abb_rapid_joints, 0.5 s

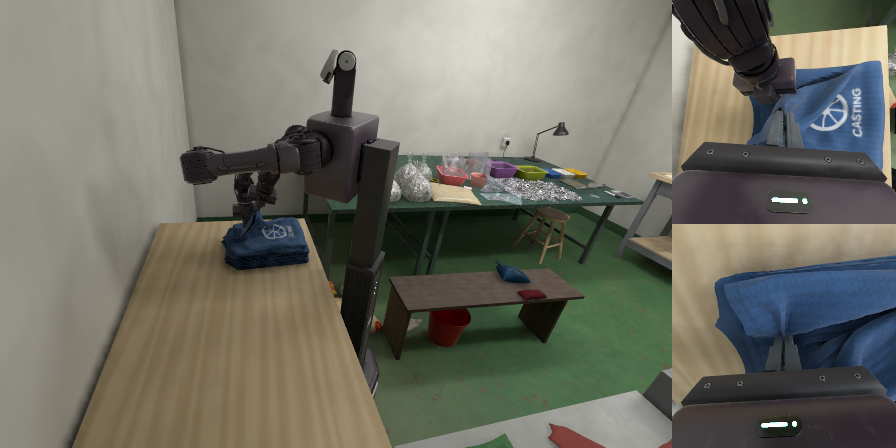R joints 75 10 -106 72 -64 2 21, 451 16 79, -13 15 -98, -75 -66 0, 2. L joints 81 40 -103 134 -60 -45 115, 377 36 220, 46 -28 -84, -78 -58 -23, 3. Torso joints 853. Base. Camera -385 1122 852, 31 -83 -46, -91 -39 9
T_ROB_R: MoveAbsJ [74.8,9.7,-106.0,71.8,-63.7,1.9,20.7], vmax, fine, tool0;
T_ROB_R: g_MoveTo 2.3;
T_ROB_L: MoveAbsJ [81.2,39.7,-102.6,133.6,-60.1,-45.0,114.9], vmax, fine, tool0;
T_ROB_L: g_MoveTo 3.1;
Set_torso [852.5];
Set_base [0.0,0.0,0.0];

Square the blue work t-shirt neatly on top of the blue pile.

T_ROB_R: MoveAbsJ [74.9,9.1,-106.6,72.6,-63.9,-0.3,22.0], vmax, fine, tool0;
T_ROB_R: g_MoveTo 15.0;
T_ROB_L: g_MoveTo 5.4;
Set_base [0.0,-0.1,0.0];
